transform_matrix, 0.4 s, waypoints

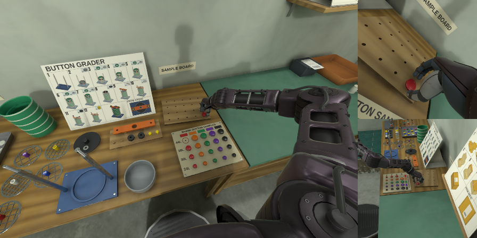R 535 -321 36, 0 0 -100, 99 -12 0, 33, tips 12 16 105, 20 62 105, 6 63 105, -9 34 55, -18 32 50. Base. Head -20 51. Camera 122 -29 583, 59 -21 -78, -34 -94 0
matrix: 0.116 0.993 -0.003 0.535 0.993 -0.116 0.000 -0.321 0.000 -0.003 -1.000 0.036; gripper: 0.033; thumb: 0.012 0.016 0.105; index: 0.020 0.062 0.105; middle: 0.006 0.063 0.105; ring: -0.009 0.034 0.055; little: -0.018 0.032 0.050
base: 0.000 0.000 0.000
head: -0.350 0.889

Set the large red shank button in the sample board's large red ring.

matrix: 0.116 0.993 -0.003 0.534 0.993 -0.116 0.000 -0.321 0.000 -0.003 -1.000 0.022; gripper: 0.009; thumb: 0.012 0.024 0.105; index: 0.020 0.053 0.105; middle: 0.006 0.054 0.105; ring: -0.009 0.034 0.056
head: -0.348 0.889
